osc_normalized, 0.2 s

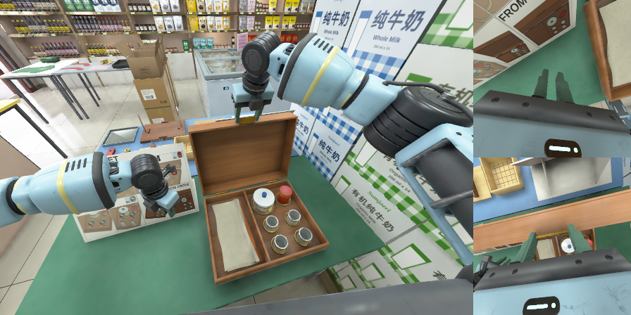R 647 -91 370, 34 7 -94, 17 -99 -1, 60. L 462 198 124, 1 1 -100, -51 -86 -1, 16. Base. Head -6 42. Camera 164 -8 633, 73 -7 -67, -10 -100 0

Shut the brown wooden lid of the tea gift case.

[-0.220, -0.038, 0.020, -0.009, 0.049, 0.003, 0.02, 0.000, 0.000, 0.000, 0.000, 0.000, 0.000, 0.70, 0.000, 0.000, 0.000, 0.000, 0.000]
